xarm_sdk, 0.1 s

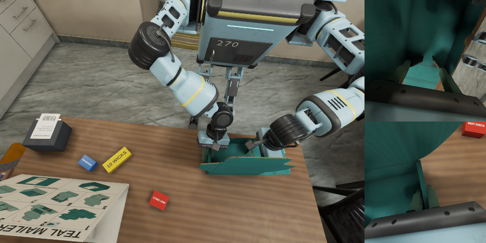R 573 -98 834, 47 -6 -88, 9 -99 12, 14. L 549 90 877, 2 1 -100, -100 -8 -2, 75. Base. Camera 782 -209 1497, -48 -1 -87, -10 99 4
right.set_servo_cartesian([572.8, -97.8, 834.4, 172.4, -27.3, 8.5])
right.set_gripper_position(106)
left.set_servo_cartesian([548.5, 89.8, 877.0, -179.1, 0.3, -85.5])
left.set_gripper_position(576)
base.move(0.0, 0.0, 0.0)

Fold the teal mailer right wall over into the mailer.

right.set_servo_cartesian([575.8, -96.5, 830.5, 171.1, -27.2, 8.6])
right.set_gripper_position(54)
left.set_servo_cartesian([548.7, 91.0, 865.1, -180.1, 0.2, -85.8])
left.set_gripper_position(578)
